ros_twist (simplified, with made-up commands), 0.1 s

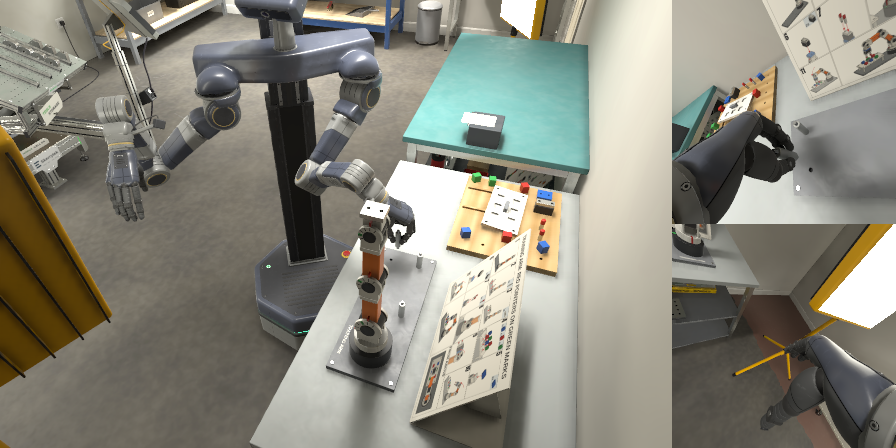R 348 -438 258, 0 0 -100, 100 0 0, 96, tips 15 -12 123, 21 106 124, 4 106 125, -13 107 122, -28 104 102. L 473 230 101, 0 1 -100, -21 -98 -1, 8, tips 16 -34 125, 24 -56 125, 7 -59 126, -10 -43 56, -22 -42 51. Base. Camera 1328 -74 972, -73 11 -67, 18 98 -3

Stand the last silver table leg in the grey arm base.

right_twist: {linear: {x: 0.000, y: 0.000, z: 0.000}, angular: {x: 0.00, y: 0.00, z: 0.00}}
right_gripper: {position: 0.096}
right_thumb: {thumb_x: 0.000, thumb_y: 0.000, thumb_z: 0.000}
right_index: {index_x: 0.000, index_y: 0.000, index_z: 0.000}
right_middle: {middle_x: 0.000, middle_y: 0.000, middle_z: 0.000}
right_ring: {ring_x: 0.000, ring_y: 0.000, ring_z: 0.000}
right_little: {little_x: 0.000, little_y: 0.000, little_z: 0.000}
left_twist: {linear: {x: -0.009, y: -0.044, z: -0.111}, angular: {x: 0.00, y: 0.01, z: 0.10}}
left_gripper: {position: 0.000}
left_thumb: {thumb_x: 0.000, thumb_y: 0.000, thumb_z: 0.000}
left_index: {index_x: 0.000, index_y: 0.000, index_z: 0.000}
left_middle: {middle_x: 0.000, middle_y: 0.000, middle_z: 0.000}
left_ring: {ring_x: 0.000, ring_y: 0.000, ring_z: 0.000}
left_little: {little_x: 0.000, little_y: 0.000, little_z: 0.000}
cmd_vel: {linear: {x: 0.000, y: 0.000}, angular: {z: 0.00}}
